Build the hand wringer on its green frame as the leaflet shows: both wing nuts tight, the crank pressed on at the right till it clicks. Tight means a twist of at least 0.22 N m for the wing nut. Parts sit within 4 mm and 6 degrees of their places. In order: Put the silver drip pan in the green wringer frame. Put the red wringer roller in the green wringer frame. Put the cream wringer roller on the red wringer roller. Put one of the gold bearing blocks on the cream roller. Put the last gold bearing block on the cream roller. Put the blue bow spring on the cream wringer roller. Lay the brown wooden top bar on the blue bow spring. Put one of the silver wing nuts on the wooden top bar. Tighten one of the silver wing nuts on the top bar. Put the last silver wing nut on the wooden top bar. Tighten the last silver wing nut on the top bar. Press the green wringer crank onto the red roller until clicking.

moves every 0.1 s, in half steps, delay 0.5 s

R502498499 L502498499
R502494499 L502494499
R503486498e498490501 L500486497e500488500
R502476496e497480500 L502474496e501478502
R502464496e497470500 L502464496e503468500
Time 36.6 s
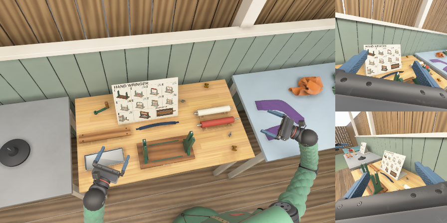C563 R652753376410507543542487590110e770853339 L468756329529507595595503470110e445868231

R502456499e498462501 L503456498e500458500
R502446499e499450506 L502446499e496448501
R502446499e499450506 L502444499e494448502
R503450498e500454503 L502448499e496450501
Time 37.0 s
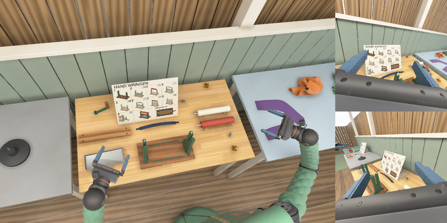C563 R652752376410507543542487590110e770852339 L468754329529507595595503470110e445867231

R503452498e498456501 L502452499e498454501
R502454496e498460501 L500454497e501458502
R500454497e497458502 L500454497e501458502
R502454499e497458502 L503452498e498456501
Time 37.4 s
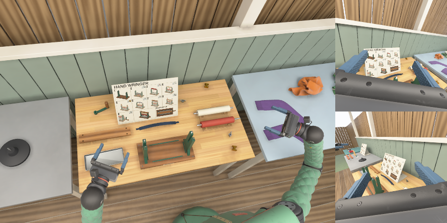C563 R652742376410507543542487590110e770843339 L468745329529507595595503470110e444858231

R502458499e497464500 L503458498e501460502
R503456498e497462500 L503456498e501458502
R502456496e497462500 L500456497e501458502
R502456496e498460501 L500454497e500458500
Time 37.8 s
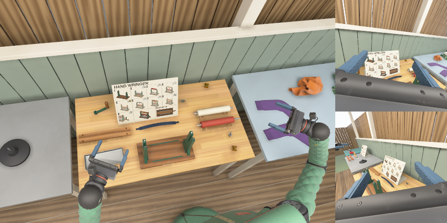C563 R652732376410507543542487590110e770833340 L468735329529507595595503470110e444848231

R502454499e498458501 L502452499e498456501
R502454499e498458501 L503454498e498456501
R503454498e497460502 L502454496e501458502
R503458498e497462500 L502456496e501460502
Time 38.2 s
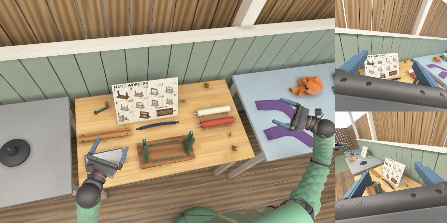C563 R652723376410507543542487590110e770824340 L468726329529507595595503470110e444839231

R503456498e498460501 L502454499e498456501
R500458497e498462501 L502458499e500460500
R500466497e495472496 L503466498e506470501
R503478498e494484495 L502478496e508482501
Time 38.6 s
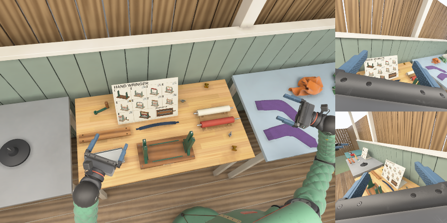C563 R652714376410507543542487590110e770814340 L468716329529507595595503470110e444829231

hold
L502496499
hold
hold
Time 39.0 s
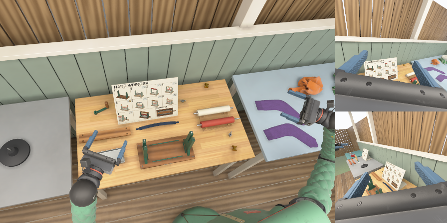C563 R652705376410507543542487590110e770806340 L468708329529507595595503470110e444821231

hold
L497518500495500506500
L494544505490502513500
L487568510485502519500
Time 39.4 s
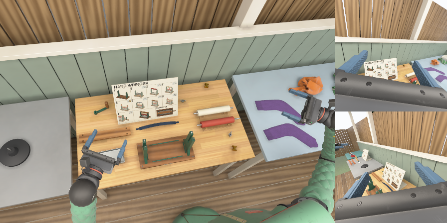C563 R652704376410507543542487590110e770804339 L468706329529507595595503470110e445819231

L484586512478502524500
L483596513475504527500
L483594513476506528500
L483596513476508528500
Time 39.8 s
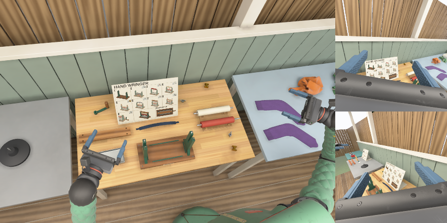C563 R652703376410507543542487590110e770804339 L467709330529510595595506470110e445819230

L483596513475508527500
L481598512474508525500
L481596512476508524500e497488470
L481596512474510525500e493484475
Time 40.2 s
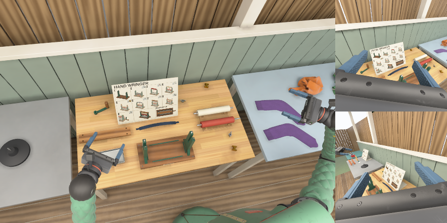C563 R652703376410507543542487590110e770804339 L464729333528530591592518466110e447821222

L481594512476512524500e490478475
L482594509476512524500e486472473
L482594509476512524500e484468477
L482592509474514522500e481464485
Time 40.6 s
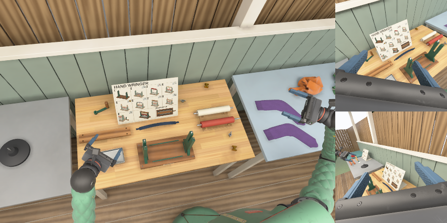C563 R652703376410507543542487590110e770804339 L460750336526550582585528456110e447820213

L482594509474514522500
L480592510474514522500
L482590509475516520500
L482592509473516518500
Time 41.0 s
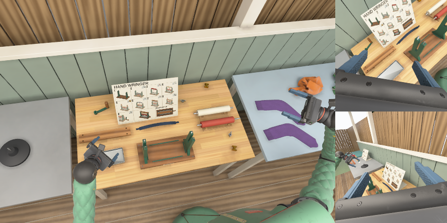C563 R652704376410507543542487590110e770804339 L455771339522568570575534443110e446817207

L482592509473516518500e477460516
L479590509473518518500e480468526
L481590507474518515500e484478538
L482588509474518515500e487488543
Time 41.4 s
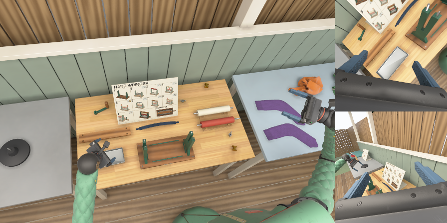C563 R652703376410507543542487590110e770804339 L451792342516583553563533429110e442810203

L482590509474518515500e494504550
L481588507473520514500e500516558
L481588507473520511500e506528561
L483584508476516508500
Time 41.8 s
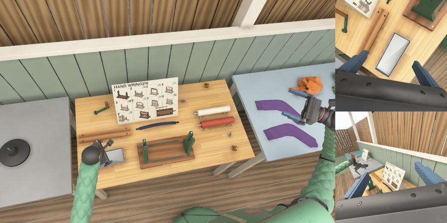C563 R652703376410507543542487590110e770804339 L446813345510594534548525416110e438801205

L489580506481514507500
L494562502488508507500
L497544500
L499520498
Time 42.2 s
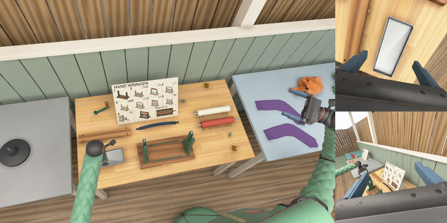C563 R652703376410507543542487590110e770804339 L442833347504599513534511407110e436800214

L502504499500500500500
hold
hold
R502498499
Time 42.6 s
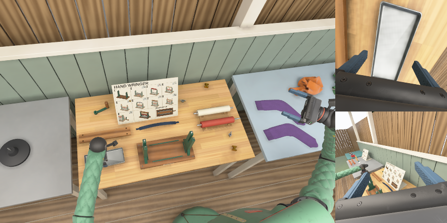C563 R652703376410507543542487590110e770803339 L439849348500600500526500403110e438805222

hold
L502494496
hold
L503494498
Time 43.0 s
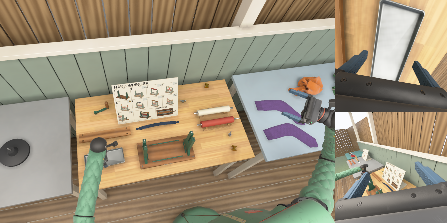C563 R652703376410507543542487590110e770803339 L439851348500600500526500403110e438806222

hold
hold
hold
hold
Le491482507
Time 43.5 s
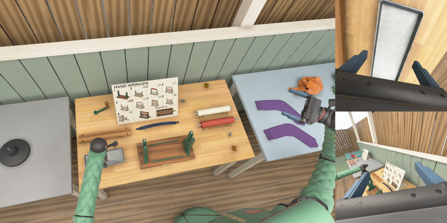C563 R652703376410507543542487590110e770803339 L439851348500600500526500403110e438805222

Le479458506
Le478452507
Le481456507
Le483460508
Le485460509
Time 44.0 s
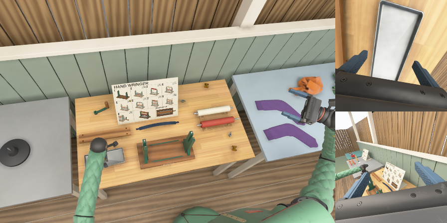C563 R652703376410507543542487590110e770803339 L439851348500600500526500403110e438805222

Le487464510
Le489466511
Le489466511
Le490468513
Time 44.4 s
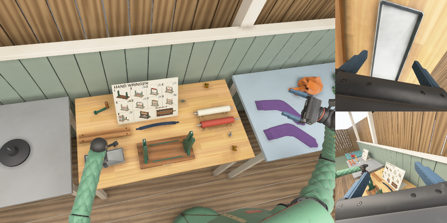C563 R652703376410507543542487590110e770803339 L439851348500600500526500403110e433795222

Le493476511
Le494478512
Le494478515
Le494476515
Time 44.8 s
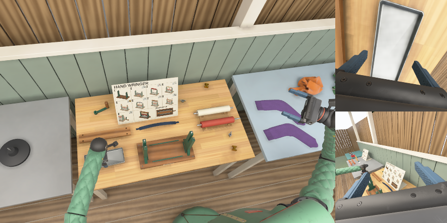C563 R652703376410507543542487590110e770803339 L439851348500600500526500403110e430785222

Le494478512
Le495480514
Le495480514
Le497484515
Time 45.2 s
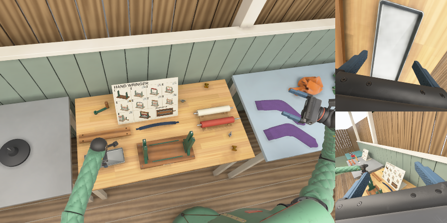C563 R652703376410507543542487590110e770803339 L439851348500600500526500403110e428778223

Le497484515
Le497482515
Le497482515
Le498486517
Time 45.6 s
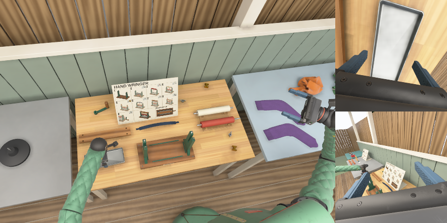C563 R652703376410507543542487590110e770803339 L439851348500600500526500403110e426771224

Le498484517
Le498484517
Le498484517
Le498484517
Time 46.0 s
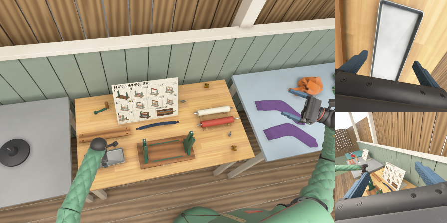C563 R652703376410507543542487590110e770803339 L439851348500600500526500403110e425766225

Le498482517
Le498480517
hold
Le499486518
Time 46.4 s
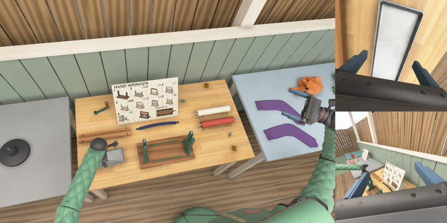C563 R652703376410507543542487590110e770803339 L439851348500600500526500403110e425761227

Le499480521
Le499478521
Le499482518
Le499482518
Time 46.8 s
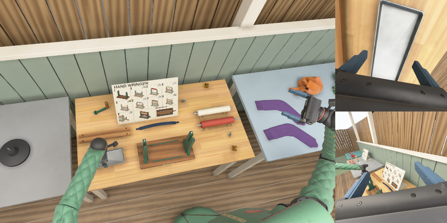C563 R652703376410507543542487590110e770803339 L439851348500600500526500403110e424757228

Le499480518
Le499476521
Le499474521
Le500478523
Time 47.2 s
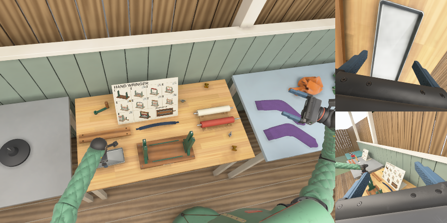C563 R652703376410507543542487590110e770803339 L439851348500600500526500403110e424753230

Re497502500 Le501476524
Le502474522
hold
L500496497
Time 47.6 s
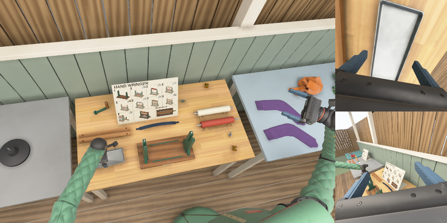C563 R652703376410507543542487590110e770803339 L439851348500600500526500403110e424748231

hold
hold
L502498499
L503512500
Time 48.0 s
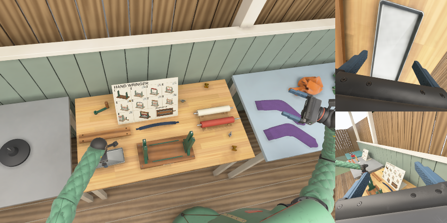C563 R652704376410507543542487590110e770803338 L439851348500600500526500403110e424743233

L504526502e498516524
L501534502500502500500
L502536499
L503528500
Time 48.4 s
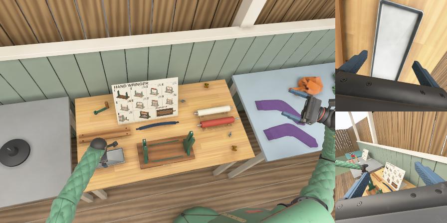C563 R652703376410507543542487590110e770803339 L439851348500600500526500403110e424743233

L502522499
L502508499
hold
hold
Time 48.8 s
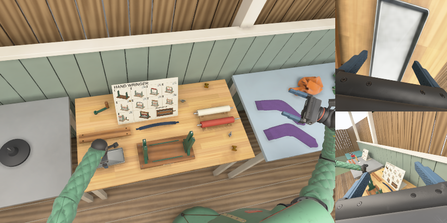C563 R652703376410507543542487590110e770803339 L439857348500600500525500403110e424745235

L502498499501500502483
hold
L502496499500500500500
hold
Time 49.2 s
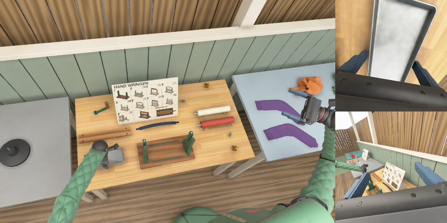C563 R652703376410507543542487590110e770803339 L439861348500600500525500403110e424747237

L502496499
L502496499500500500493
L503496498500500500504
hold
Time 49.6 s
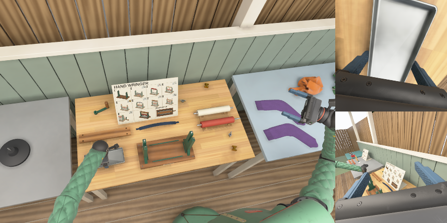C563 R652703376410507543542487590110e770803339 L439862348500600500525501403100e424747237

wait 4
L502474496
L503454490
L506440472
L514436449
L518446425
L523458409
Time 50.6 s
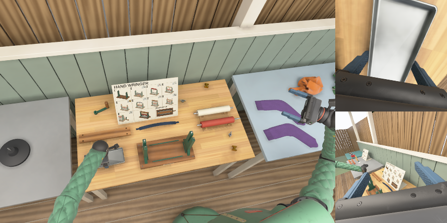C563 R652703376410507543542487590110e770803339 L439861348500600500525500403100e424747237

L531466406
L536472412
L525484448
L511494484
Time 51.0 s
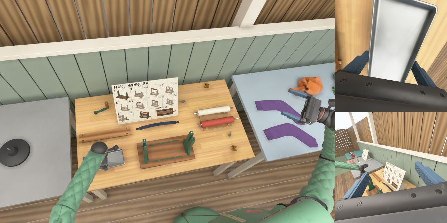C563 R652703376410507543542487590110e770803339 L441849341499600501525501403100e424745227

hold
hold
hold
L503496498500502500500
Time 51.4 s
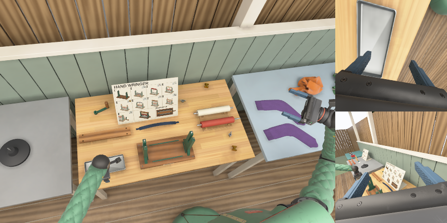C563 R652703376410507543542487590110e770803339 L447843322499600501525501403094e425747205

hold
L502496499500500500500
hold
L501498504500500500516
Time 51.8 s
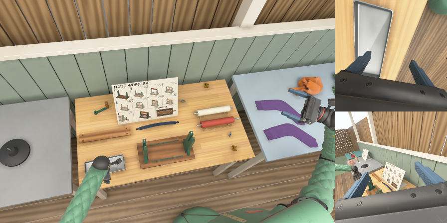C563 R652704377410507543542487590110e770803339 L447843322500600500525500403094e426748203

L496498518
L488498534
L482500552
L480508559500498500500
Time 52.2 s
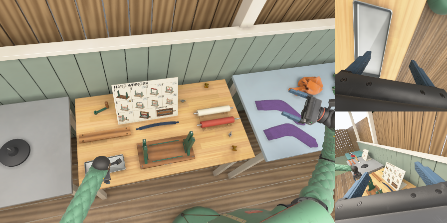C563 R652703376410507543542487590110e770803339 L447843321500600500524500403094e426748203

L480520553
L485528537
L493530521
L499522506
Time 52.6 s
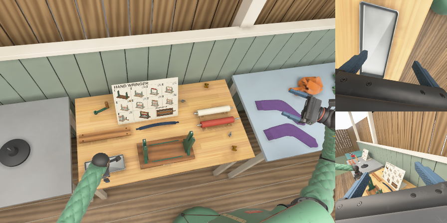C563 R652703376410507543542487590110e770803339 L445843327500600500524500403110e425747207

hold
L502498499
hold
hold
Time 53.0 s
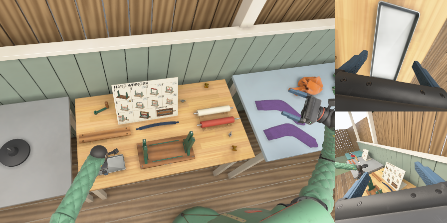C563 R652703376410507543542487590110e770803339 L441849337500600500525500403110e424747220

L503510500
L503526500
L502534499e498500527
L500532497
L502526499501500502500
